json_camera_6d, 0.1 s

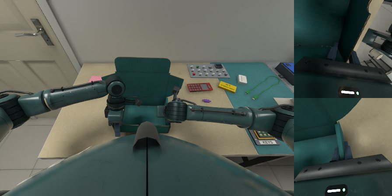R 93 65 601, -1 11 99, 100 -1 1, 10. L -123 139 531, -6 87 48, 5 49 -87, 33. Base. Head 0 52. Camera 538, 0 -62 -79
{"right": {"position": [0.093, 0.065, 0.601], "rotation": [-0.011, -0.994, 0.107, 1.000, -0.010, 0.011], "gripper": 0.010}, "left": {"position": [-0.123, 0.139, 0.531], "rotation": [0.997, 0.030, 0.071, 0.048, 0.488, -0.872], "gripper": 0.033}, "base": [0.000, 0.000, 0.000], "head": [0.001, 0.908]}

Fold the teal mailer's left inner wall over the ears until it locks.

{"right": {"position": [0.100, 0.069, 0.609], "rotation": [-0.029, -0.995, 0.098, 1.000, -0.029, 0.009], "gripper": 0.007}, "left": {"position": [-0.126, 0.142, 0.536], "rotation": [0.996, 0.027, 0.087, 0.067, 0.425, -0.903], "gripper": 0.033}, "base": [0.000, 0.000, 0.000], "head": [0.002, 0.908]}
